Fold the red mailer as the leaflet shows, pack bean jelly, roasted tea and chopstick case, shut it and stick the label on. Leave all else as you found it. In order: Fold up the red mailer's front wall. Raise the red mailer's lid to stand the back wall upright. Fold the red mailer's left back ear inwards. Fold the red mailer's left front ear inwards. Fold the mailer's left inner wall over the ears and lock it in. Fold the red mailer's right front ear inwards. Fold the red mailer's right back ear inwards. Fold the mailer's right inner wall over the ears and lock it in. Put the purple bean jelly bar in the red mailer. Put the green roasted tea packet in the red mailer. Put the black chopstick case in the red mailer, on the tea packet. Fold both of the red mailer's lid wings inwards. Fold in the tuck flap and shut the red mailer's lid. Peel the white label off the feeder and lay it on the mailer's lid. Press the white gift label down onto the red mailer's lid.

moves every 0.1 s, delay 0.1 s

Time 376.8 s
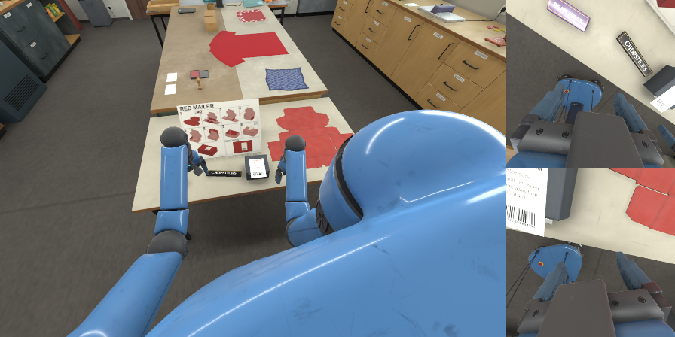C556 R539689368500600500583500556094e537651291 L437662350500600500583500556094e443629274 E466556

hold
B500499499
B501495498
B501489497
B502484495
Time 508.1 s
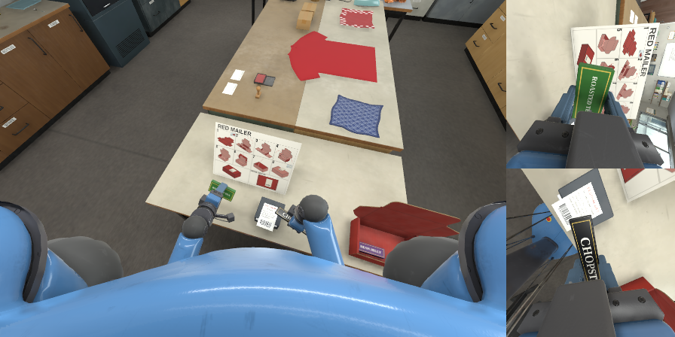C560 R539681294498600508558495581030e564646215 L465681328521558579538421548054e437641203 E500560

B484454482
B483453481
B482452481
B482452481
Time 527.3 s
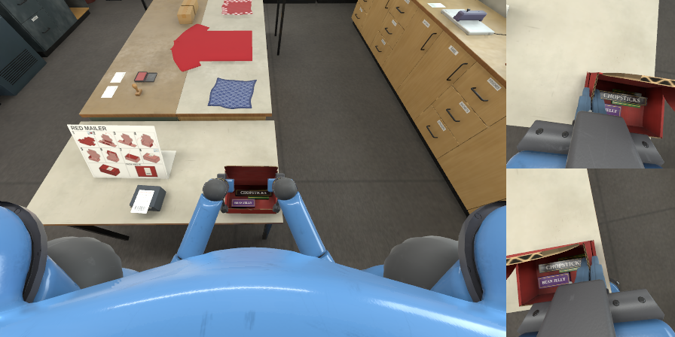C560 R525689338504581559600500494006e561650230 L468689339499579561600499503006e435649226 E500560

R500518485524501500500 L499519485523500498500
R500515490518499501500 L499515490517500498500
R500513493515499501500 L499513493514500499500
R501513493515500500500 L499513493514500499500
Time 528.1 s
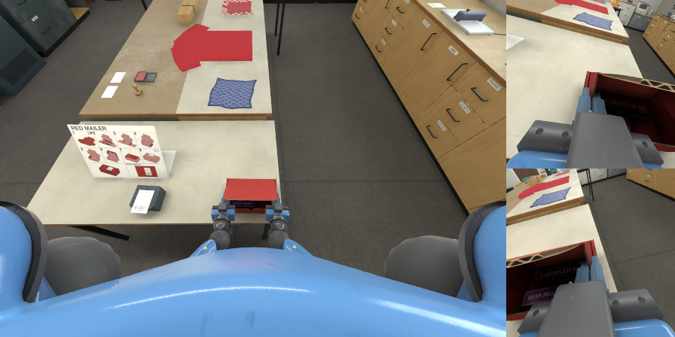C560 R524702329504536593600503495006e575647226 L468702330500535594600496502006e423645220 E500560

R500508497510500501500 L501507497509500499500
R500503499 L500502499
L500500500500500500500
hold
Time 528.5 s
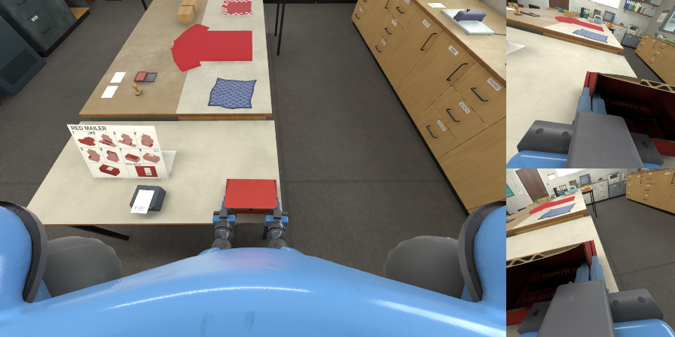C560 R524705328504525597600504495006e574647228 L468705329500524597600495501006e423646222 E500560

hold
R501500500501500500515 L500499500500500500515
R501499500 L500498500
R500498500 L500498500
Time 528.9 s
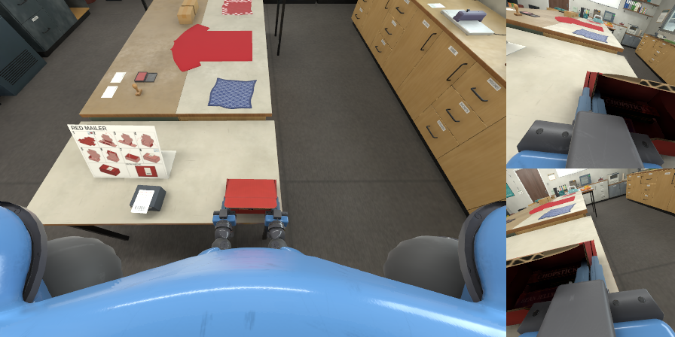C560 R524705328504525597600504495006e575647228 L468705329500524597600496501006e423646223 E500560

R500497498499500500500 L499498498498500499500
R501496489491500501500 L498496489491500500500
R502496479483501501500 L497495479483500500500
R503495475480500500500 L497495474480500500500
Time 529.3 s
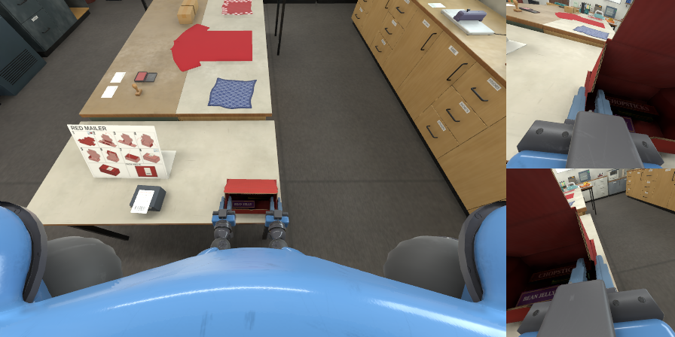C560 R525703324504534594600504494021e580645226 L467703325500534594600496502021e418643218 E500560

R503495475479500500500 L496496474480500500500
R503496475479500500500 L496497476479500500500
R504497478480499500500 L495497479479499499500
R506495487482493496500 L495494487478494490500
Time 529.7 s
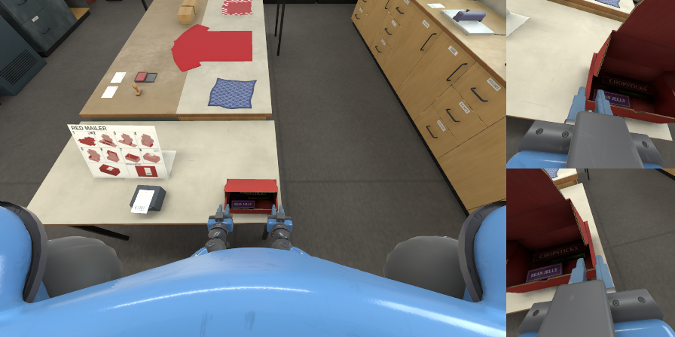C560 R526701313503562579600502494021e586641221 L465701314500562579600496503021e413639213 E500560

R509491497485486493500 L494490495479488481540
R510487504489485493500 L491486501481486478500
R509484507492486494500 L488484503483486478500
R509484511493486494478 L488483504484487478500
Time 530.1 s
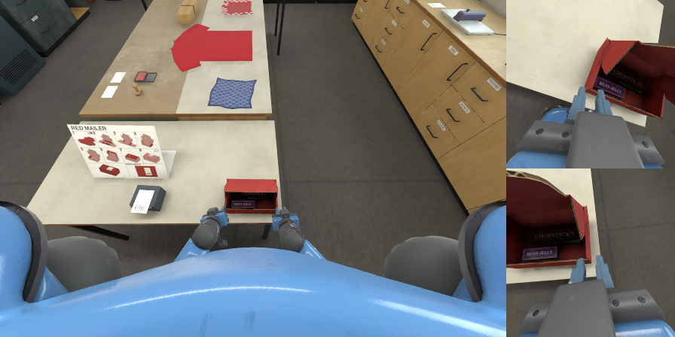C560 R530697312497577564599494513021e577640210 L461696312509582557593473524032e432640204 E500560

R511484517492485494500 L489482506483488477500
R511485523491484494500 L489482507483490475500
R509488532490481494500 L493481507483492474500
R507490541490476495500 L497479507484494472500
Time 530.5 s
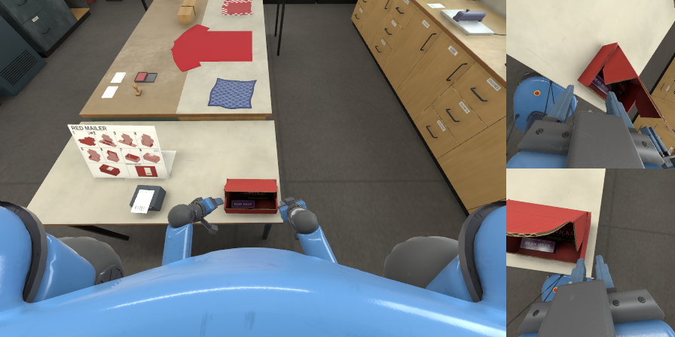C560 R534690321490585552592489537018e559646216 L457688315532586539573451548061e450646216 E500560

R501494549491473497500 L501477506485496470500
R491501555494473498500 L505474505487497468500
R478507553496473498500 L508473504488496466500
R465512544496474498500 L509475503489495467500
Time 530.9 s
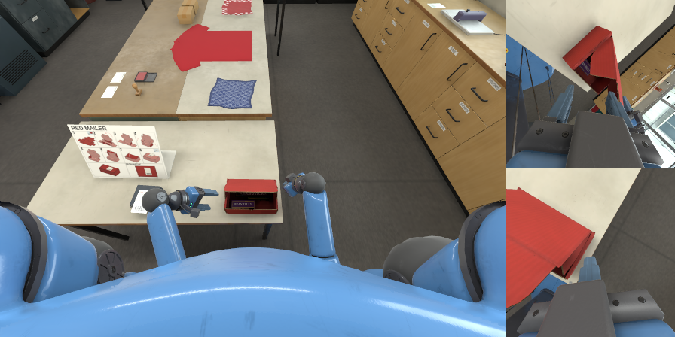C560 R533689343476590535570491571000e552652248 L458676317568569526541435564061e452650232 E500560

R455516532495475499500 L508476501490494469500
R448518521494476499500 L507477500491494471500
R447520514494478498500 L504483500493496478500
R448522511495479499500 L501492500496498490500
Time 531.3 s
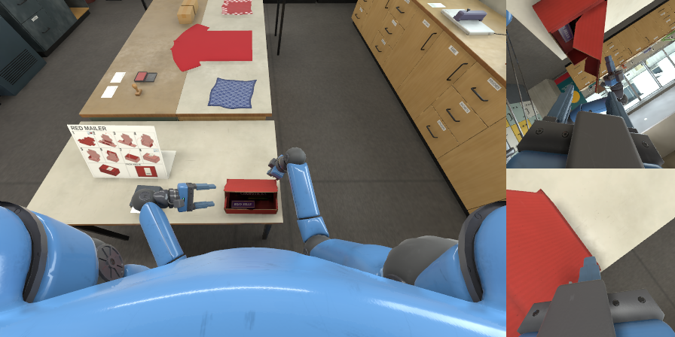C560 R512696357467593516537498593000e546648272 L461666317590536525505435575061e451651236 E500560

R450523511497482499500
R452523511499485499500
R455522509500487500500
R457521507501489500500
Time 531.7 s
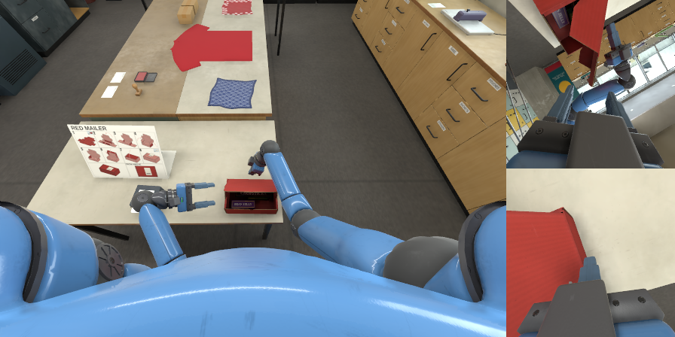C560 R490706362466594502511502599000e536640288 L461665317591532525501436577061e451651236 E500560

R468516505502493500500
R485508502502497500500
R496503499
hold
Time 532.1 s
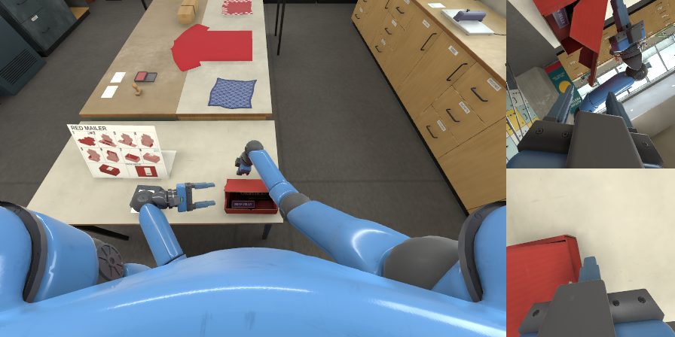C560 R480711364466594500502500600000e531636293 L461665318591532525501436577061e452651236 E500560

hold
hold
L500500500
hold
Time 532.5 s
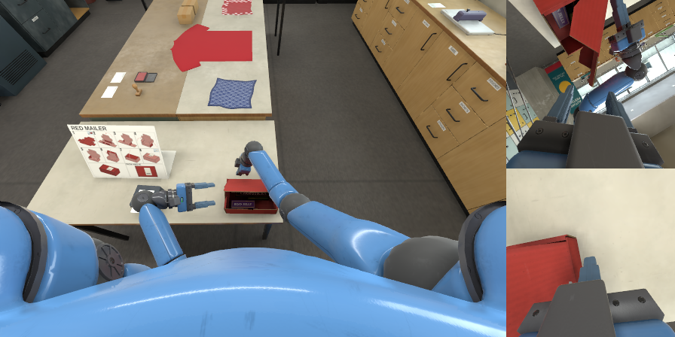C560 R479712364466594501502500600000e531636293 L461665318591533525501436577061e451651236 E500560

R500500499 L502501501
R500501495 L513504506
R501503490 L525507511499500500460
R501503488 L528508511499500500460
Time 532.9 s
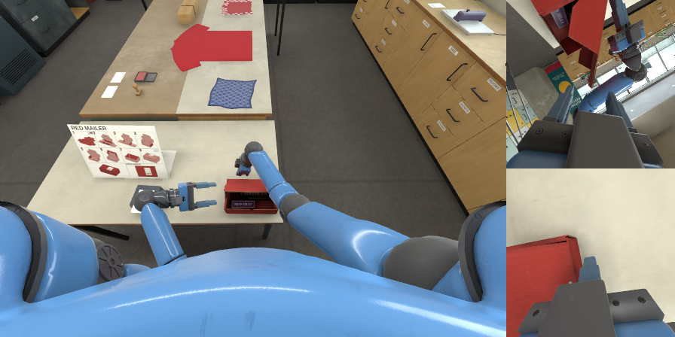C560 R479712362466594501502500600000e532637291 L465667320591533525502436577061e451651235 E500560

R500503489 L524507508500499500460
R500502493 L514504504
L504501500500500500460
L500500499500500500467
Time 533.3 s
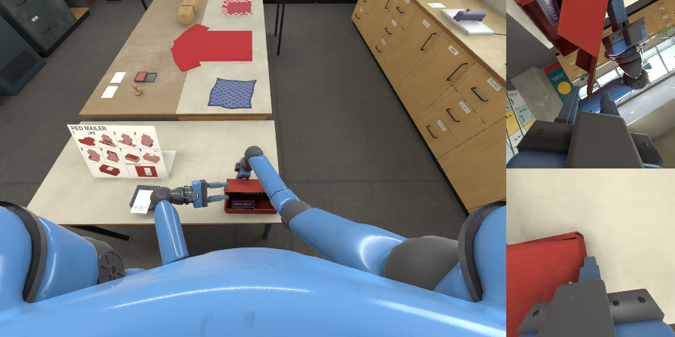C560 R480713359466594501502500600000e533639288 L473669323591533526501437577026e449651233 E500560

L499500500
hold
hold
hold
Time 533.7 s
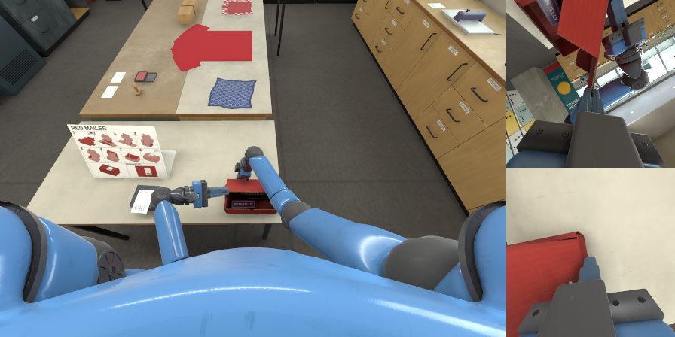C560 R480713359466594501502500600000e533639288 L473669322591533526501437577002e450651233 E500560

hold
hold
L501501499503500499500
L500507494518502499500
L500515489535504498500
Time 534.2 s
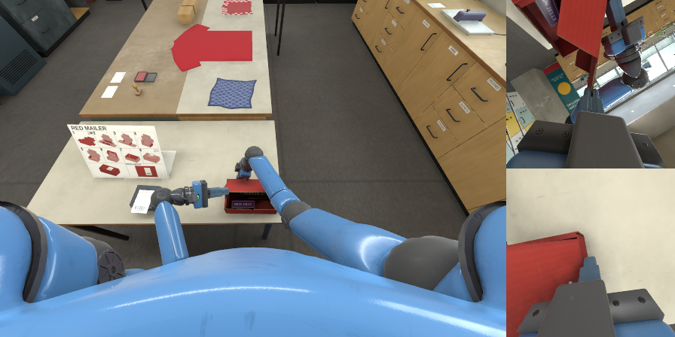C560 R480713359466594501502500600000e533639288 L473670321591529528502428569002e451650231 E500560

L501518489542505496500
L501519492543505495500
L501520495543500497500
L501520498543495499500
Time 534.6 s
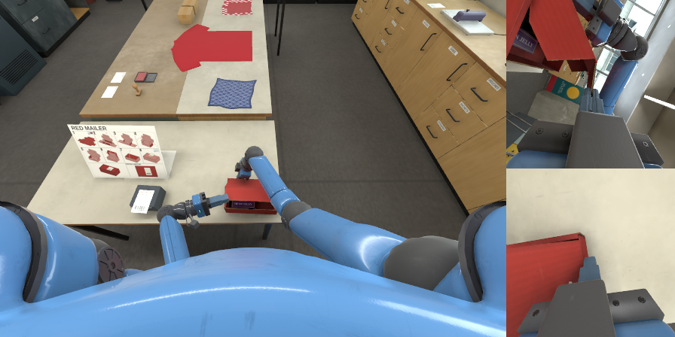C560 R480713359466594501502499600000e533639288 L473679317594503535499401511002e453650230 E500560

L501521502543494500500
L500520505543495500500
L500518507540497500500
L499516509536499500500
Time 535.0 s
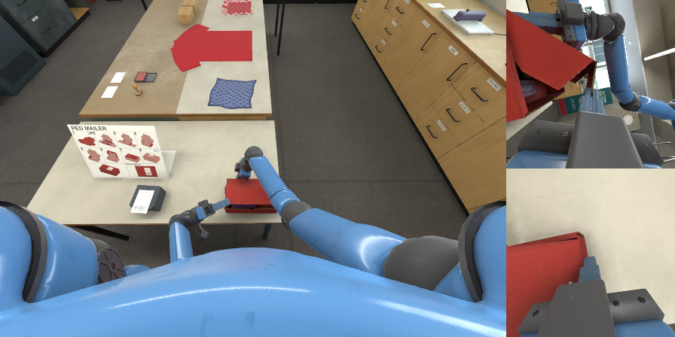C560 R479713359466594501502499600000e532639288 L473688319591478534498414449002e447652242 E500560

L499512508530499500500
L500506505516499500500
hold
R500499499
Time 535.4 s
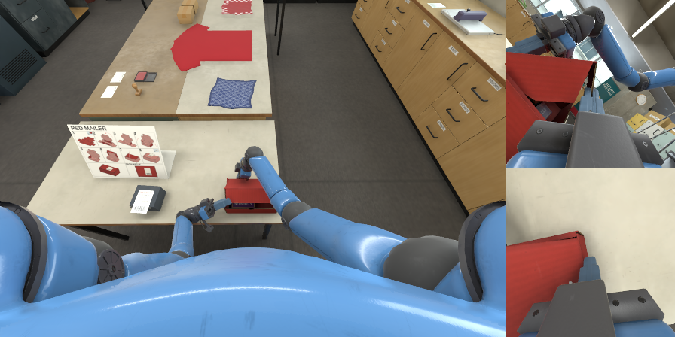C560 R480714359466594501502500600000e533639287 L473691320591470527499431427002e442651253 E500560

hold
L500499499497500499511
L500497497486500499500
L500496496473500500518
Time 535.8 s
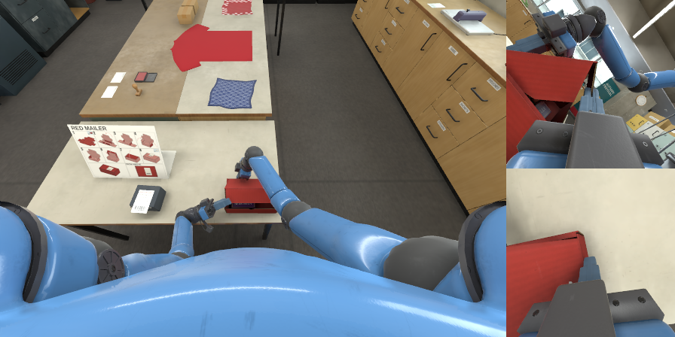C560 R480713359466594501502500600000e533639288 L473690320591472530499425434002e443652249 E500560

L500500497465500500500
L501505500460499500525
L501505502458499500500
L500505501458500500504
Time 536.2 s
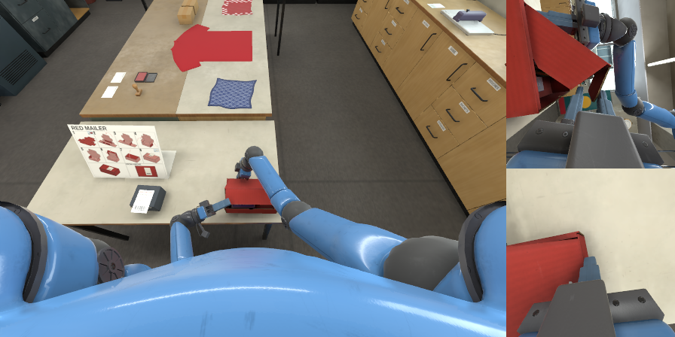C560 R479713359466594501502499600000e533639288 L473691319591494540500401486028e450651236 E500560

L500505500459500501500
L500505499460500501500
L500505497462499501500
L500506496465499501500
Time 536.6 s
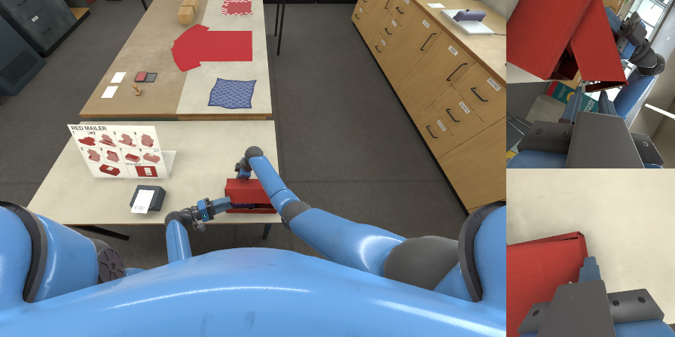C560 R479713359466594501502499600000e533639288 L473693318591519536500411545032e452650231 E500560

L500508496469500501500
L500510496475500501500
L500513495483500500500
L500516494490500500500
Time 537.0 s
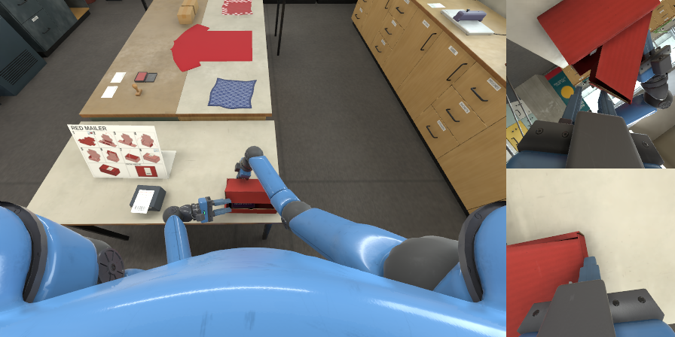C560 R479713359466594501502500600000e533639288 L473697316591531527501433574032e451650232 E500560

L500519494
L500520494
L499520494
L499517495
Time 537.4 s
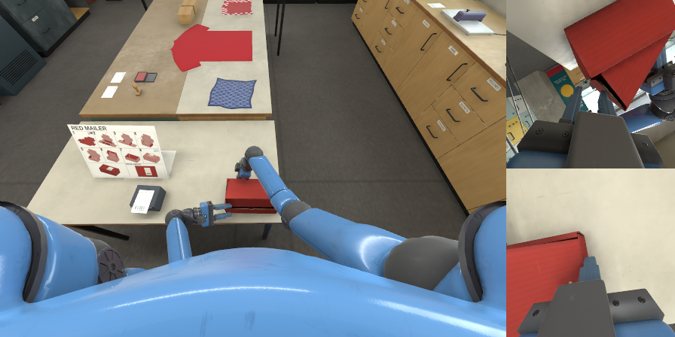C560 R479713359466594501502500600000e533639288 L473705313591532526500436577032e451651233 E500560

L500510497
L500504499
hold
hold
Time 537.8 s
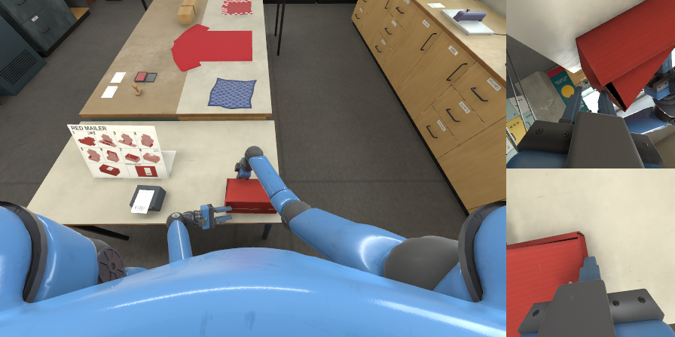C560 R479713359466594501502500600000e533639288 L473708312591532526501436577032e451651234 E500560

L500495496497500501500
L500487492494500500514
L500476493494502499500
L500469496496504499500
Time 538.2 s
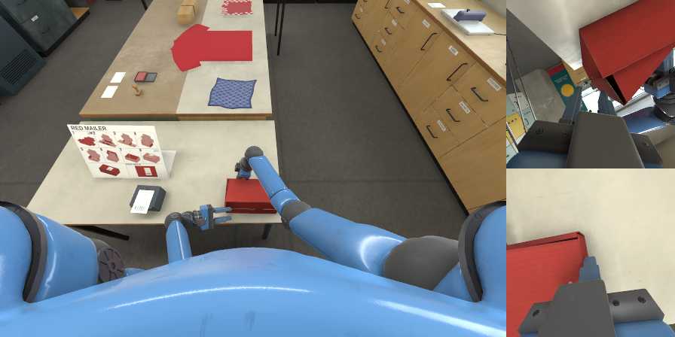C560 R479713359466594501502500600000e533639288 L473702309591534523501441581040e452650230 E500560

L501472505497501500500
L502481515497497501500
L504494520495498500500
L504505521494499500500
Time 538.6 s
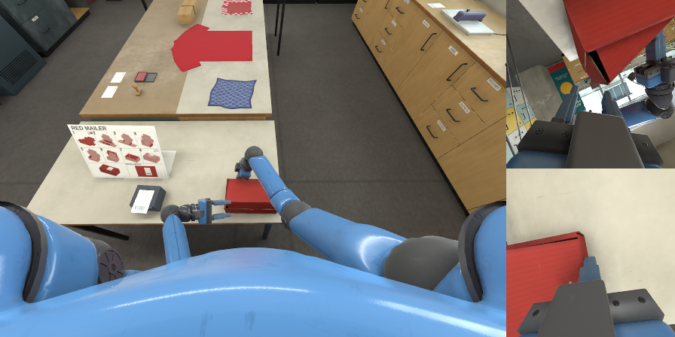C560 R479713359466594501502500600000e532639288 L474694315591536521501447585046e451650232 E500560

L502516514496500500500
L500523504498500500500
L500524499
L500523497
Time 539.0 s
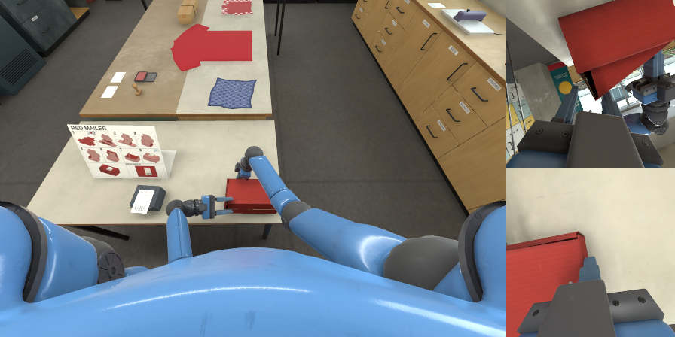C560 R480713359466594501502500600000e533639288 L475702318591536520501450587046e448651237 E500560

L500521497
L500519498
L500513499
L500507499
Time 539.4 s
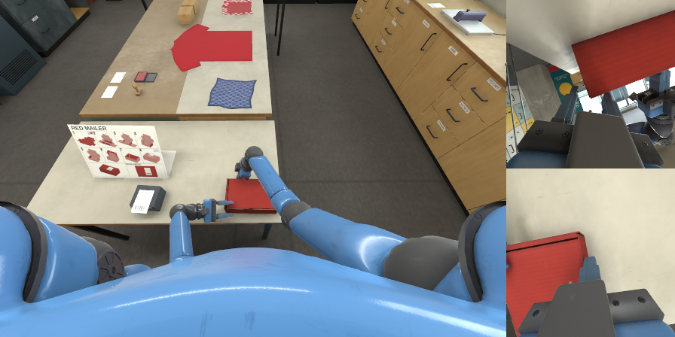C560 R479713359466594501502500600000e533639288 L475710317591536520501450587046e447651239 E500560

hold
L500502500
hold
hold
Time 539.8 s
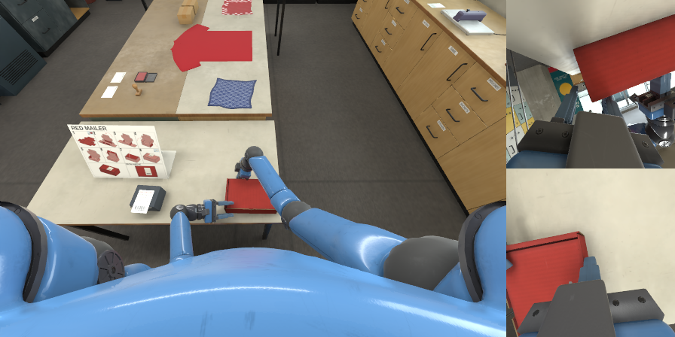C560 R479713359466594501502500600000e533639288 L475711317591536520501449586047e447651240 E500560

R501496510500499500500 L493494498
R503490518 L485486497
R507475515 L483482497
R511466507 L483482497502500500482
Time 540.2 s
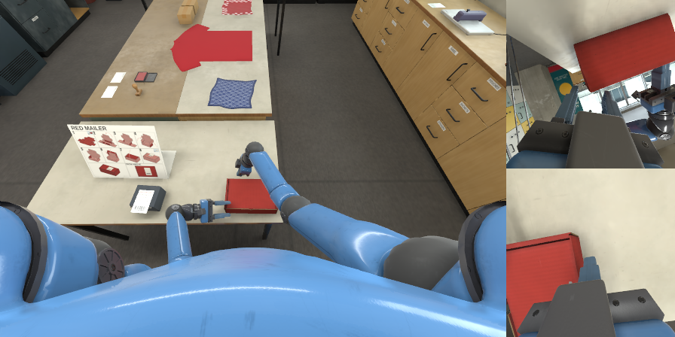C560 R481708364466594501501500600000e533637291 L469706316591537520501450587046e448651238 E500560

R509476502 L481482500514501499500
L478484503526503499500
R500499500 L475486507531503500500
L473487510532502500500
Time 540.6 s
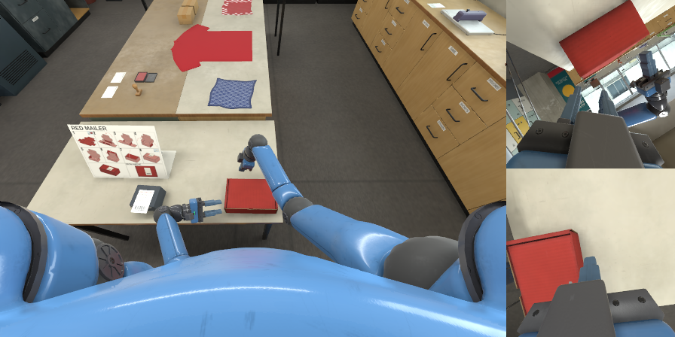C560 R483702365466594501501499600000e533638291 L459699318592528529503424565028e448651241 E500560

L473488510532502500500
L475487509531502500500
L477488508529502500500
L480489506525502501500
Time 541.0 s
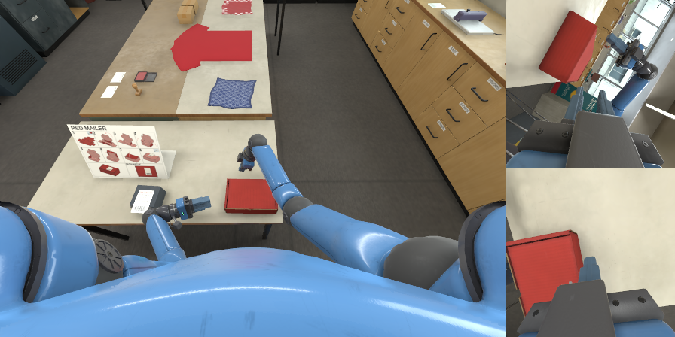C560 R483702365466594501501500600000e534638291 L448693321593512536504403523028e443652248 E500560

L488493503515501501500
L497498501505500500500
hold
hold
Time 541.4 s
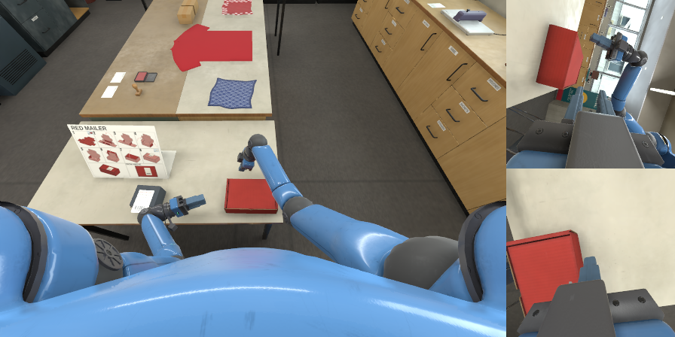C560 R483702365466594501501500600000e534638291 L445692322593507536504401509028e441652250 E500560

hold
B502507506
B504518518
B506531530
B508541539
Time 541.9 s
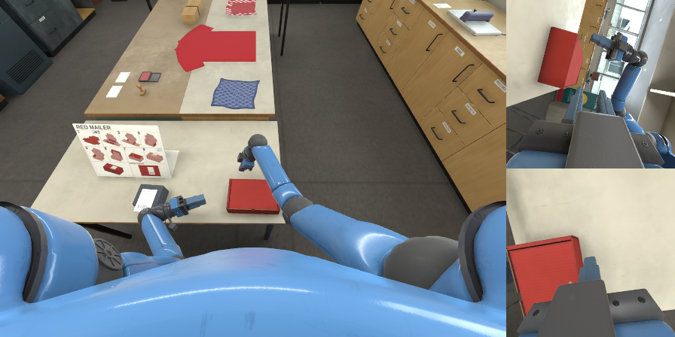C560 R482701365465594501501500600000e527638292 L443691322593508536505401509028e435652250 E500560

B510550547
B511556553
B511558556
B510557555
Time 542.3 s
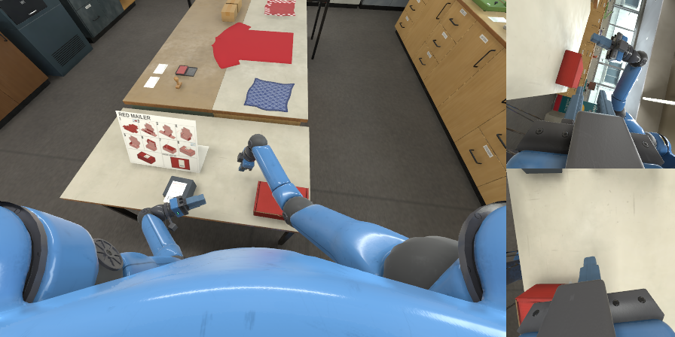C560 R483702365466594501501500600000e530638292 L445692322593507536504401510028e438651249 E500560

B510553553
B509547546
B508538538
B506528527
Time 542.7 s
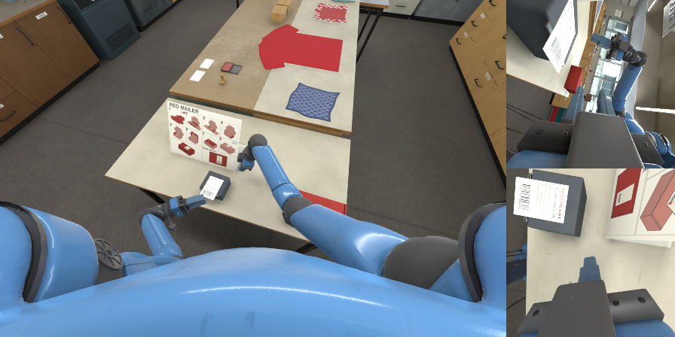C560 R484702365467594501501500600000e532638292 L445692322593507536504401510028e440652249 E500560

B503516516
hold
hold
hold
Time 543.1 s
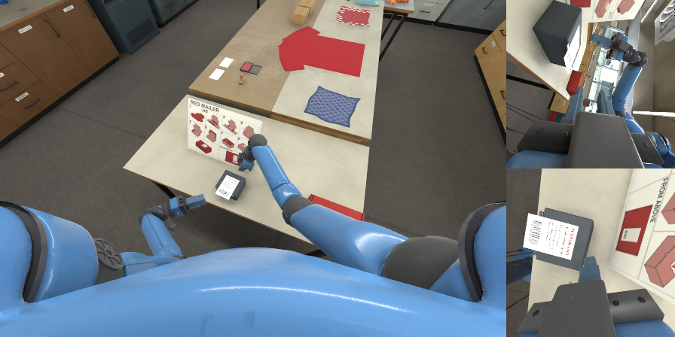C560 R484702365467594501501500600000e535638291 L446692322593507536504401510028e442652250 E500560

hold
hold
hold
hold
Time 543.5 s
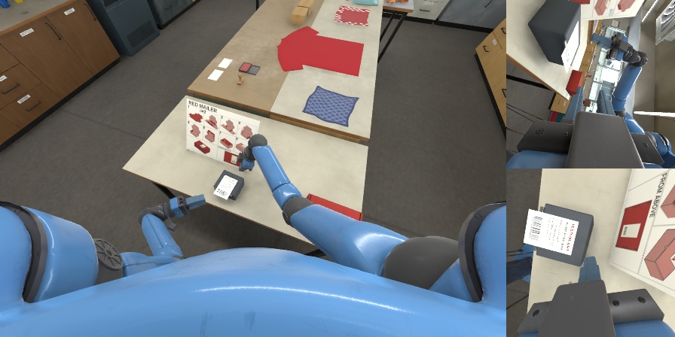C560 R483702365466594501501500600000e533638291 L445692322593508536504401510028e441652250 E500560

hold
hold
hold
L508516504
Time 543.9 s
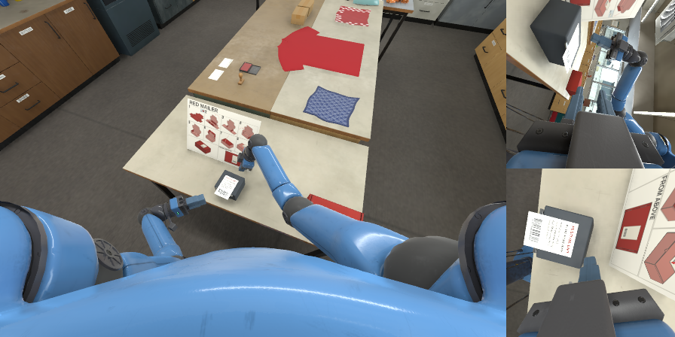C560 R483702365466594501501500600000e533638291 L445692322593508536504401509028e441652250 E500560

L514533509
L517538511
L517535511500499501500
L518524511
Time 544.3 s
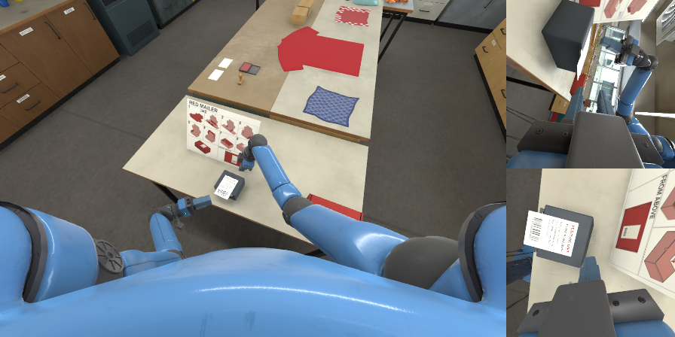C560 R483702365466594501501500600000e534638291 L452705326593507537504400509028e436651257 E500560

L518511513
L518504514
L516502513
L510501508
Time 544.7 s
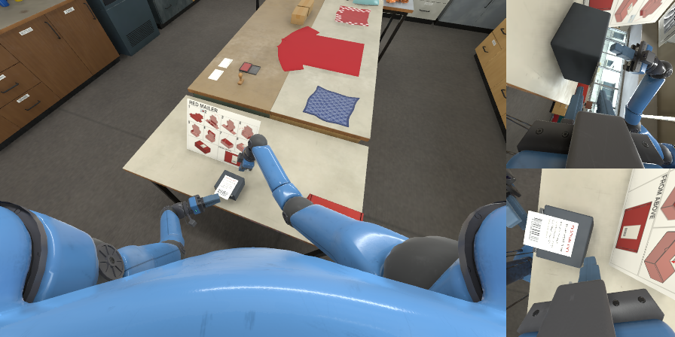C560 R483702365466594501501500600000e533638291 L459710332593508537504401509028e435650262 E500560

hold
hold
L499499499500500500472
L500499499
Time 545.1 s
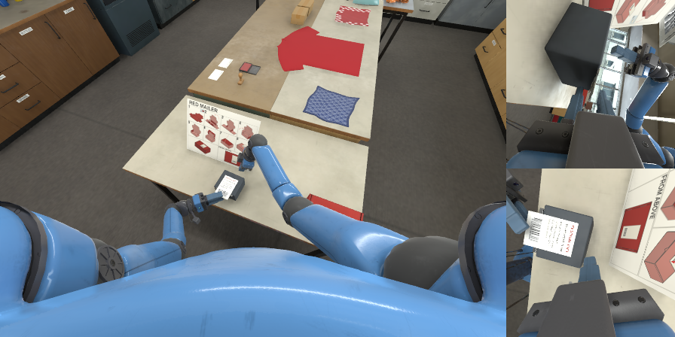C560 R483702365466594501501500600000e534638291 L461710333593508537505401509028e435650262 E500560

hold
hold
hold
hold
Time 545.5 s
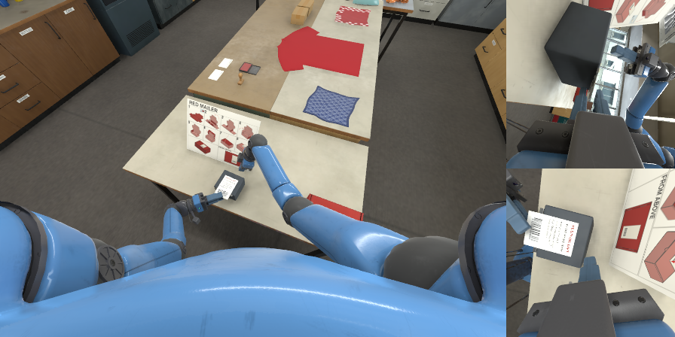C560 R483702365466594501501500600000e534638291 L461710333593508537505401509003e435650262 E500560

hold
hold
hold
hold
L498499496
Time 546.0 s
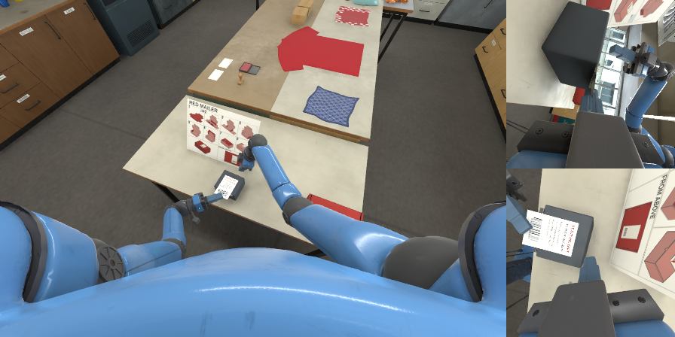C560 R483702365466594501501500600000e534638291 L461710334593507537504400508000e435650262 E500560

L496495492
L493489487
L492484485
L493483484
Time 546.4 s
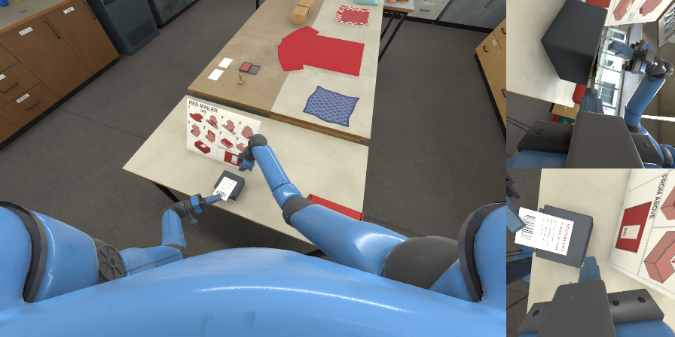C560 R483702365466594501501500600000e534638291 L459706329593508537505401509000e439651254 E500560

L497482485
L519482489498499500500
L543482492497498500500
L555484494497498500500
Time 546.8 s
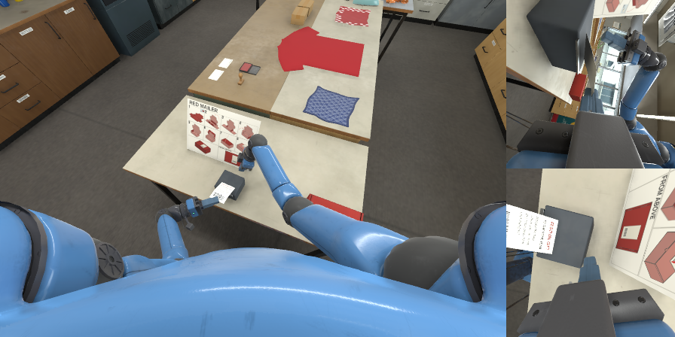C560 R483702365466594501501500600000e534638291 L464698324592509538505401512000e448652241 E500560

L557486495497499500500
L557488496497500501500
L557489497497500502500
L556489497497500502500
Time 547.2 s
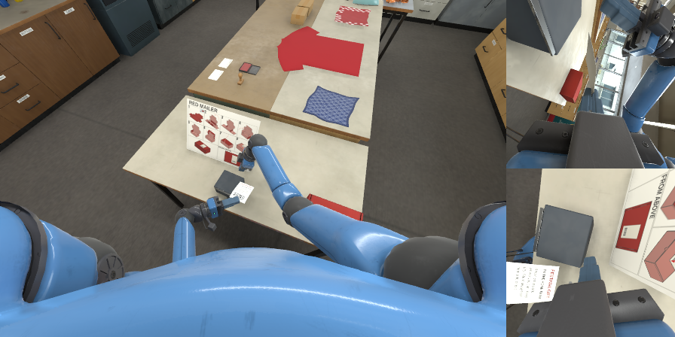C560 R483702365466594501501500600000e533638291 L489692322591513538507402517000e446650228 E500560

L555488497497499502500
L553488496497499502500
L551488494497498501500
L548489495498498501500
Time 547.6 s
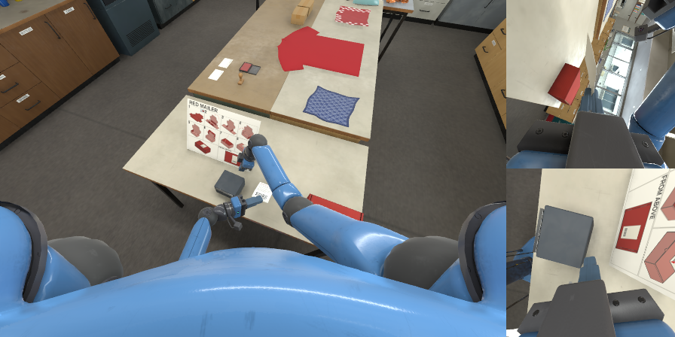C560 R483702365466594501501500600000e534638291 L513687321590518539510403522000e437649226 E500560

L542491496498499501500
L526494498
hold
hold
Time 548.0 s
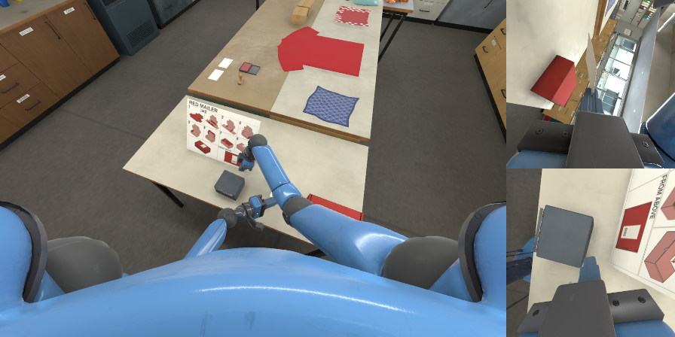C560 R483702365466594501501500600000e534638291 L528684319590520540511404524000e435650230 E500560

hold
hold
L501500500
hold
